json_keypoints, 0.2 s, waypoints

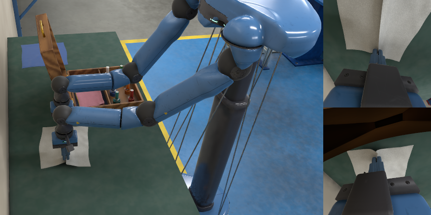R 619 -163 40, 1 0 -100, -100 8 -1, 2. L 634 27 41, 2 0 -100, -100 8 -2, 4. Base. Camera 713 1041 1162, -33 -70 -64, -93 34 11
{"right": {"points": [616.8, -162.5, 160.1, 629.6, -163.5, 40.3, 607.5, -161.6, 39.9]}, "left": {"points": [632.6, 27.0, 160.9, 622.6, 28.2, 40.7, 646.3, 26.3, 41.1]}, "base": [0.0, 0.0, 0.000]}

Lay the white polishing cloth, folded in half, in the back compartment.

{"right": {"points": [613.6, -161.4, 179.1, 627.6, -162.3, 59.5, 607.7, -160.6, 58.9]}, "left": {"points": [628.1, 27.5, 180.2, 622.8, 28.6, 59.9, 642.7, 27.0, 60.7]}, "base": [0.0, 0.1, 0.000]}
